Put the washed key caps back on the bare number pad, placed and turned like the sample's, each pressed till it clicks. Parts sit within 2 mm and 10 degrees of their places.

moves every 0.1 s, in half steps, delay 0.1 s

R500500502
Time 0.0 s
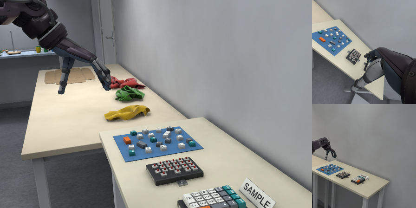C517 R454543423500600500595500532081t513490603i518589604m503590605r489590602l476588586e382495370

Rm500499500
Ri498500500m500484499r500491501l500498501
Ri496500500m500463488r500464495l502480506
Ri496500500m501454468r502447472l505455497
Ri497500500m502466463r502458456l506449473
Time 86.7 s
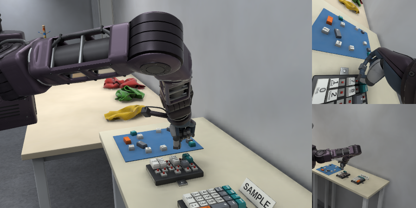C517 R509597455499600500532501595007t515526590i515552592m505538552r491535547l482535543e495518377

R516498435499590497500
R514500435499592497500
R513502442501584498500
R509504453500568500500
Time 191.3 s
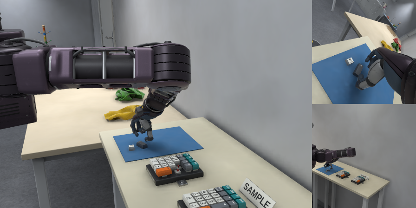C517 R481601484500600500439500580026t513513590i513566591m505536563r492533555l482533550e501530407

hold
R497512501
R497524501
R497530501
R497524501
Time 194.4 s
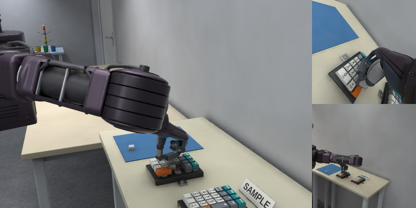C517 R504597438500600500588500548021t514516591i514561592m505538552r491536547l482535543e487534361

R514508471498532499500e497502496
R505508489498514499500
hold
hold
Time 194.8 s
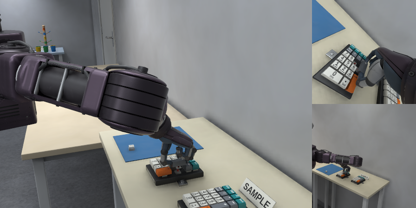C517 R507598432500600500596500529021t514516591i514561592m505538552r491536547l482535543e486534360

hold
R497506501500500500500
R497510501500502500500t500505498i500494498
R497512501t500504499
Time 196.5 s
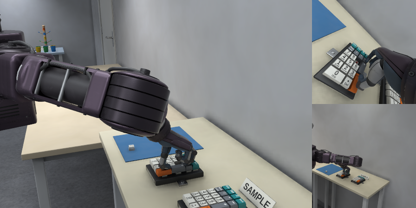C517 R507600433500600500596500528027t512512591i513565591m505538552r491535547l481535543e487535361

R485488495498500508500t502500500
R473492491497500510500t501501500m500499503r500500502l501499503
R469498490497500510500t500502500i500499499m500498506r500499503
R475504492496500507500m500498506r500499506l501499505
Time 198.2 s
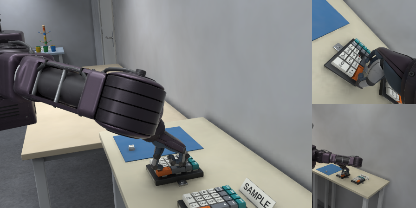C517 R501600430494600498596507528020t514516591i514561591m505536562r491533555l482533550e485535359

R468484551503502490500t500501500e543484563
R459492569502504492500t500502500
R458496577t500504500
R452498585499506497500t500501499i500498499e558388700
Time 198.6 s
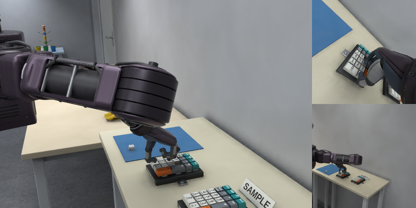C517 R496598438499600500596501527016t514518591i514557592m505536562r491533556l482533550e492532370

R447498594499508497500t500502499i501497499m500500498r500501498l501500499e531390729
R443498603499508497500t500500499i500499500m500501500r500501500l501499500e499418725
R438502608500508500500t500502500i500498499m500500499r500500499l501500499e476456695
R439504602501506503500i499502500m500500501r500500501l500500501e460470665
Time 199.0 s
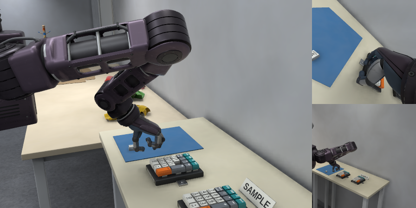C517 R487598456501600500597499523012t514521590i515555591m505536561r491534555l482533549e499514410

R445508589501506503500t500501501e446474643
R455510574500504500500i500502501e455488607
R466512557e467506573
R478512536500502500500e483514539
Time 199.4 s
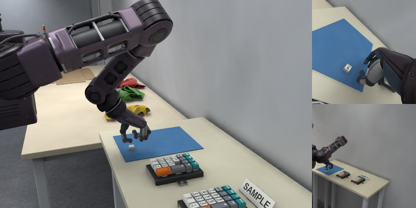C517 R477599473500600500598500518012t514522591i514557591m505536562r492534555l482533550e491509438

R487510518
R494506508
hold
hold
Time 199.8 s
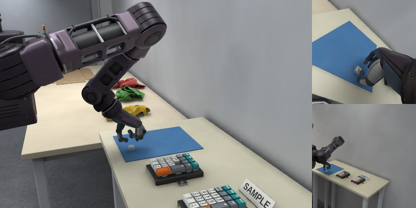C517 R474601478500600500598500517012t514522591i515557592m505536562r492534556l482533550e488511444

hold
R497512501500498500500
R494524504500496500500
R494530504
R496524503
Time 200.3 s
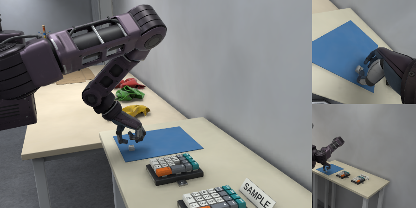C517 R473603478500600500598500519012t514522591i515557592m505536562r491534556l482533550e488513445

R499516502
R500508500t500505500i500495500
R498504499
Ri501495500
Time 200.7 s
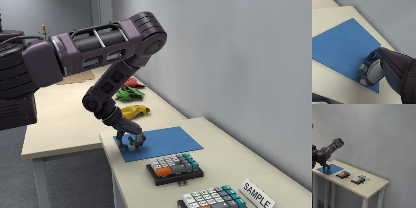C517 R473607479500600500598500519010t514523591i515556592m505536562r491534556l482533550e489517446

R497500501t500499500i500499500
Rt501500498i501497498l500500499
Rt501503498i501495497m500500498r500500497l500500498
Rt501505497i501494497m500500497l501500498
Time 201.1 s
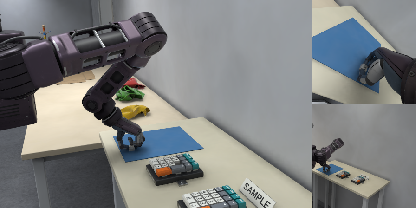C517 R473607479500600500598500519007t514525591i515553592m505536562r491534556l482533550e489517446

R497496501l501500498
R497490501t501506498i501494498m500500497r500500498l501500498
R498468499r500500498
R498448499500498500500m500500497r500500498l500500498e499450484
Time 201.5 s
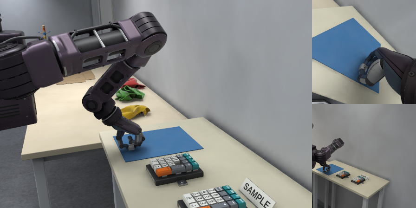C517 R473607479500600500598500519006t515525590i515552591m506536559r492534552l482533547e489516446

R503444495500486500500t501507497i501493497r500500498l500500498e499442475
R508458488500470500500
R517478479500452500500t500507497m500500498r500500498l500501498e527476431
R522490473500436500500e540494404
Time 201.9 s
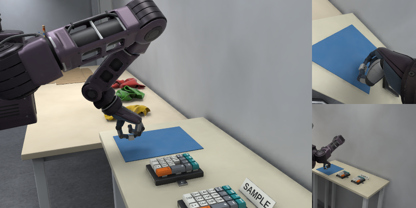C517 R474598478500600500596500528006t515525590i515551592m506536556r492534550l482533545e489507441

R528498465500422500500e549508368
R530500461500412500500m500501498r500501499l500501499e544524337
R534500459500404500500e531536313
R534500457500400500500e511534318
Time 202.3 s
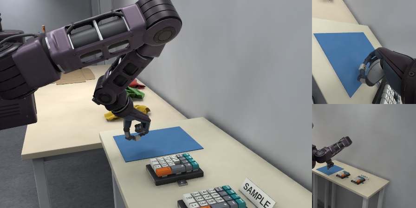C517 R479597472500600500572501570006t514525590i515551592m506537554r492534548l482534544e497508418

R528498465501416498500e495514373
R520498477501438498500r500501499e490496429
R512500484500454500500e491484469
R514500485499458502500e492486476
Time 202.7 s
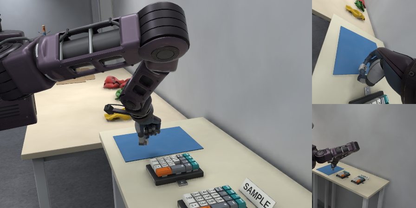C517 R485597464500600500524500597007t514525590i515551592m506538553r492535548l482535543e498511392

R513500482499458502500e494492477
R513498482500460500500e494500479
R511500486501464498500e496504480
R512500488501466498500e497510483
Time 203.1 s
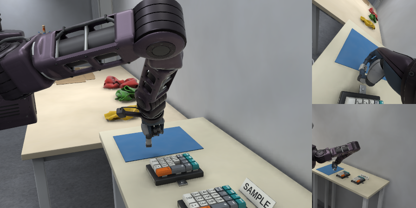C517 R488597461499600500497500600007t514525590i515551592m506538553r492535547l482535543e496510388

R512498490501466498500e499528475
R508498488500464500500e499548462
R507500486500464500500e498560459
R508500484500464500500e497556465
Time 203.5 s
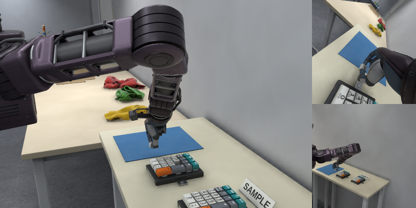C517 R491596459500600500475500597007t514525590i515551592m506538553r492535547l482535543e496514383

R512500484500458500500e498554477
R522500473498432499500e502558492
R533500460498404499500e508548515
R538498454500390500500e515528538
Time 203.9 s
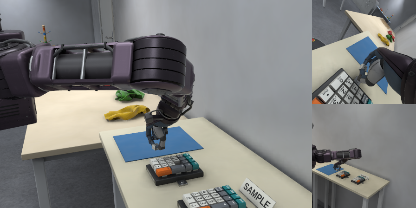C517 R493597455500600499446501584007t514525590i515551592m506538553r492535547l482535543e496525378

R538498454502388501500e518510555
R534500459500396500500e517494562
R530500461498404499500
R527502467498416499500
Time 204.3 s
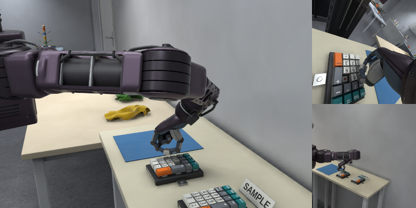C517 R501597446499600501404499529007t514525590i515551592m506538553r492535547l482535543e499529386

R526504470498428499500e506426583
R520502477497444496500e501426576
R515502483497460496500e498458550
R507504490499478497500e498482526
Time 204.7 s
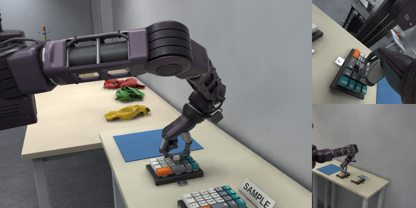C517 R506597440499600500402499480007t514525590i515551592m506538553r492535547l482535543e500518400

R503508495e500498509
hold
hold
Rt502507498r499501500
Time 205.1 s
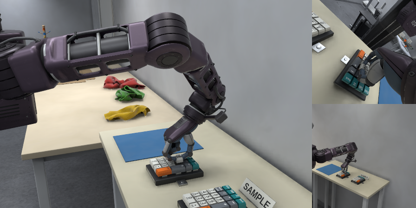C517 R507599439500600500404500471007t514525590i515551592m506538553r492535547l482535543e500517404

hold
hold
R497502501500502500500t501506498i501494498
R496506498500506500500t500505498i500495498
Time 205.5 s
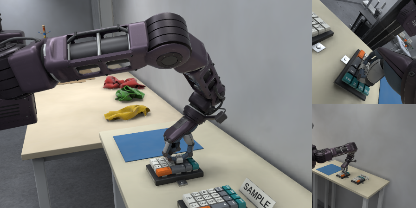C517 R507599439500600500404500471007t515525591i515551592m506538553r491536547l482535543e500517404

R496510498t500504498i500496498e502516487
R498510499m500500501r500500501e501518485
R498508499t500503498i501497498r500499501l500499501
Rt500503499m500500502
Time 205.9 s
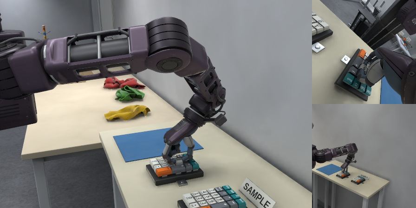C517 R507600438500600500404500474007t515525591i515551592m506538553r491536547l482535543e500519402

R497502501t500501500i500499500m500500501
Rt500500501i500500501m500500499r500501499l500501499
Rt500498500i499502500
Rt500496500i499504500
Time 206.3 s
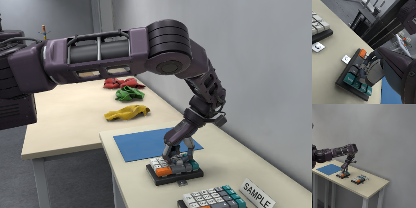C517 R507601438500600500404500474007t515525591i515551591m506538554r491535548l481534544e500520402

hold
hold
R497496501501500498500t500498501i500503501
R499490502500500496500t500498501
